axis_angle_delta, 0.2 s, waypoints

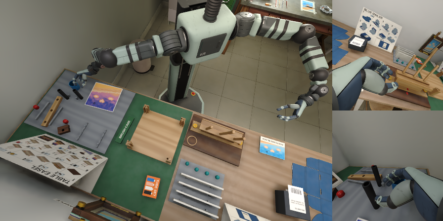R -78 -754 97, 65 -57 -51, -66 -75 0, 36, tips 13 15 104, 20 64 105, 5 64 105, -8 34 55. L 555 204 251, -39 -85 -37, -92 30 26, 20, tips 12 -23 105, 18 -55 105, 3 -55 105, -10 -56 102. Base. Camera 640 -471 962, -38 18 -91, 36 93 3

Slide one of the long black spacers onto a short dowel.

right position: 0.2 -0.6 -1.3; rotation: 0.03 0.62 -0.78 0.4; gripper: 3.5; thumb: 0.0 0.1 0.0; index: 0.0 0.0 0.0; middle: 0.0 0.0 0.0; ring: 0.0 0.0 0.1
left position: 0.0 0.0 0.0; rotation: -0.27 -0.72 0.64 0.5; gripper: 1.9; thumb: 0.0 0.0 0.0; index: 0.0 0.0 0.0; middle: 0.0 0.1 0.0; ring: 0.0 0.0 0.0
base: 0.0 0.0 0.0
